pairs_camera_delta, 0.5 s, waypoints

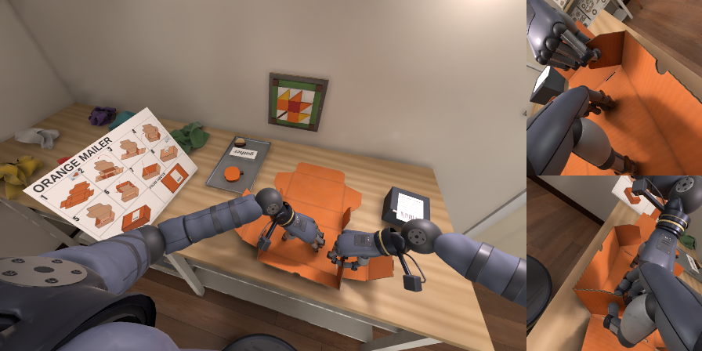R 215 249 596, -10 73 68, -94 -30 18, 0, tips 19 37 106, 19 52 107, 6 45 65, -10 41 57, -22 41 52. L 118 217 683, 5 58 81, -95 -23 23, 90, tips 15 5 124, 20 -99 125, 4 -100 125, -12 -100 122, -28 -99 105. Base. Camera 663, 0 -68 -73

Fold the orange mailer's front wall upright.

R: position x=+15 y=-6 z=+54 rotation rx=-4.8 ry=-1.1 rz=+1.0 thumb thumb_x=+0 thumb_y=+9 thumb_z=-6 index index_x=+2 index_y=-8 index_z=-5 middle middle_x=+0 middle_y=+0 middle_z=-2 ring ring_x=+0 ring_y=+3 ring_z=-2 little little_x=+0 little_y=+1 little_z=-1 | L: position x=-1 y=+11 z=+12 rotation rx=+0.1 ry=-1.4 rz=+1.7 grip=+1 thumb thumb_x=-1 thumb_y=+0 thumb_z=+0 index index_x=+3 index_y=-4 index_z=-2 middle middle_x=+0 middle_y=+0 middle_z=+0 little little_x=+0 little_y=+0 little_z=+0 | base forward=+0 left=+0 turn_left=+0.0
